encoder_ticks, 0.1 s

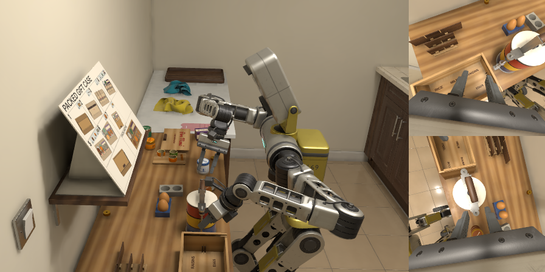R joints 102 0 -72 102 -93 91 14, 334 134 235, 25 31 -92, 97 -5 25, 36. L joints 83 114 -69 131 -73 66 -19, 324 376 179, 49 -25 -83, -58 -80 -10, 40. Torso joints 348. Base. Camera 336 1408 981, 1 -90 -43, -100 -2 3
3208,2045,1226,3204,988,3079,2205,36,2995,3345,1265,3543,1219,2800,1826,40,348,0,0,2048

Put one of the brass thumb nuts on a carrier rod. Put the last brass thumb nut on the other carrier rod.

3179,2143,1231,3308,1014,3097,2262,36,3023,3405,1134,3517,1293,2669,1650,40,348,0,0,2048
